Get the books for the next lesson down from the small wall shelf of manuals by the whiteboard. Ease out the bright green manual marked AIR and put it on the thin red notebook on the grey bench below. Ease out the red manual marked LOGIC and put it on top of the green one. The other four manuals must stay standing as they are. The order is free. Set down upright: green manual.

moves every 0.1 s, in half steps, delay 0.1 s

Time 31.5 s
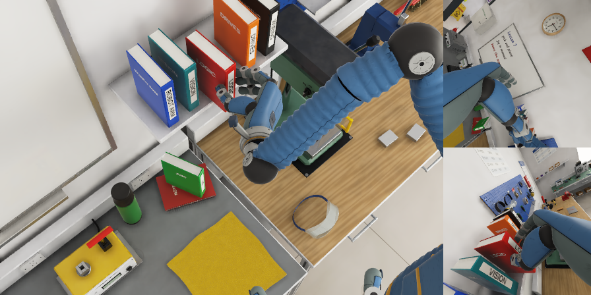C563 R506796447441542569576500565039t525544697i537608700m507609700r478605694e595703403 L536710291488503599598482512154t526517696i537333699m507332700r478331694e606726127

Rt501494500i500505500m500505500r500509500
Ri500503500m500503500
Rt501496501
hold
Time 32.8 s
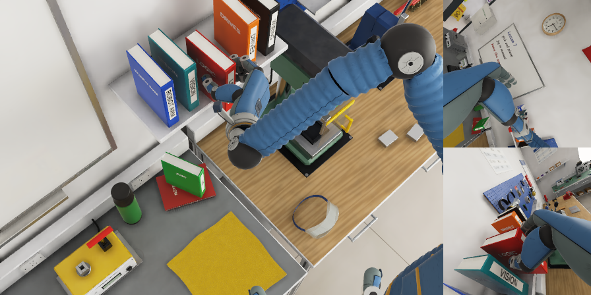C563 R497796458442543569577500564051t526536698i537613700m507614700r478615694e592707406 L535710291488503599598482512154t526517696i537333699m507332700r478331694e606725127

hold
Rt500505500i500496500m500496500r500495500
Rt500506500i500495500m500495500r500494500
Rt500506500i500495500m500495500r500494500
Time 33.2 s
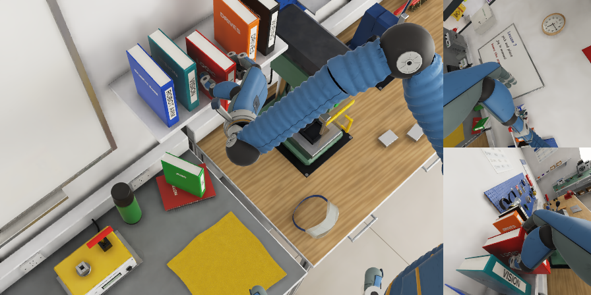C563 R496795459441542569576500565049t526538698i537612700m507613700r478614694e593707406 L536710291488503599598482512154t526517696i537333699m507332700r478331694e606725127

Rt500505500i500495500m500495500r500494500
Rt500499500i500495500m500495500r500494500
Ri500495500m500495500r500499500
Rt500502500i500499500m500500499r500499499
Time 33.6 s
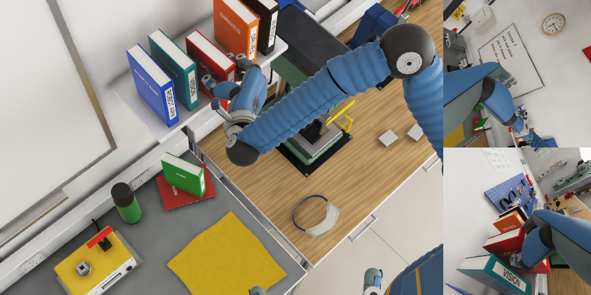C563 R496795458441542569576500565038t527542698i537606700m507606700r478606694e592707406 L536710291488503599598482512154t526517696i537333699m507332700r478331694e606725127

Rt501514497i500496499m500499499r500498499
Rt502525494i500491497m500496498r500497499
Rt502530492i500486496m500493498r500496499
R504494498t502528492
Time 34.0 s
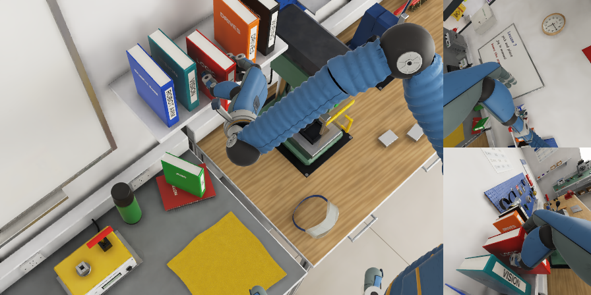C563 R496796459441542569576500565035t527544698i537604700m507605699r478605694e592707406 L536710291488503599598482512154t526517696i537333699m507332700r478331694e606725127

R509480491i499485496m500492498
R517466483
R535464461
R554468438
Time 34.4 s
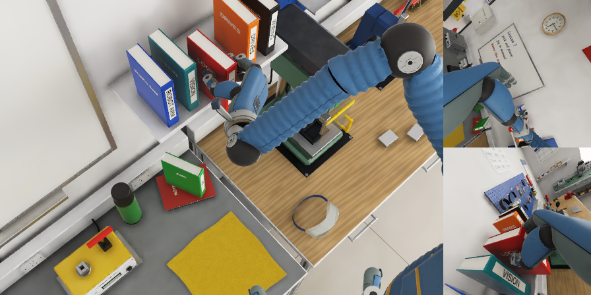C563 R497795458442543569576500565034t527545698i536604700m506605699r478605693e593706406 L535710291488503599598482512154t526517696i537333699m507332700r478331694e606726127

R573478415
R584484400
R586488397
R582494404
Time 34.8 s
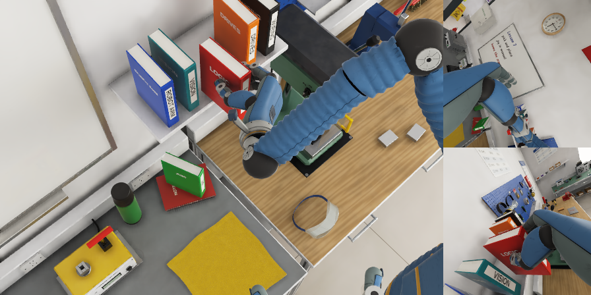C563 R507791446441542569576501565034t527545698i536605700m506605699r478605693e599700403 L536710291488503599598482512154t526517696i537333699m507332700r478331694e606726127

R566496422
R551496443
R531496468
R516494484
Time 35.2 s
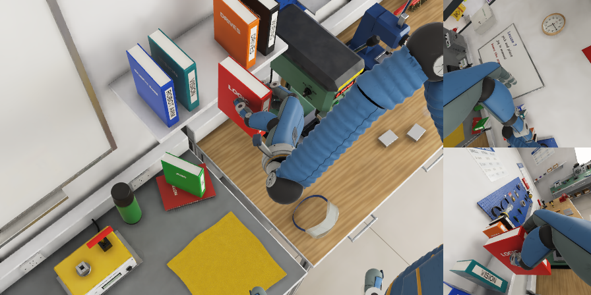C563 R518791432441542569576500565034t527545698i536605700m506605699r478605693e602696397 L536710291488503599598482512154t526517696i537333699m507332700r478331694e606725127

hold
hold
hold
R504494498
